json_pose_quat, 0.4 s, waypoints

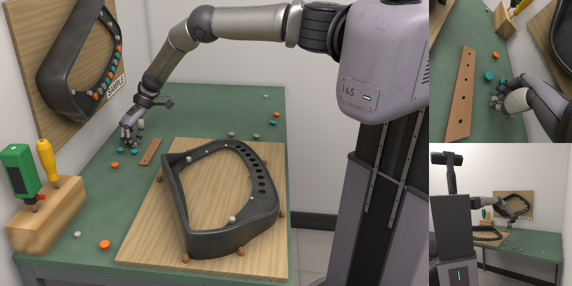R 388 -577 15, 0 0 -100, 99 17 0, 8, tips 13 29 105, 20 50 106, 6 50 105, -8 34 53. Base. Camera 714 426 583, -46 -74 -49, -85 53 -1
{"arm": {"position": [0.388, -0.577, 0.015], "rotation": [0.001, 0.645, 0.764, 0.000], "gripper": 0.008, "thumb": [0.013, 0.029, 0.105], "index": [0.020, 0.050, 0.106], "middle": [0.006, 0.050, 0.105], "ring": [-0.008, 0.034, 0.053]}, "base": [0.000, 0.000, 0.000]}

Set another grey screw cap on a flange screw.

{"arm": {"position": [0.378, -0.563, 0.027], "rotation": [0.001, 0.634, 0.774, 0.000], "gripper": 0.000, "thumb": [0.013, 0.036, 0.103], "index": [0.020, 0.045, 0.105], "middle": [0.005, 0.047, 0.104], "ring": [-0.008, 0.034, 0.050]}}
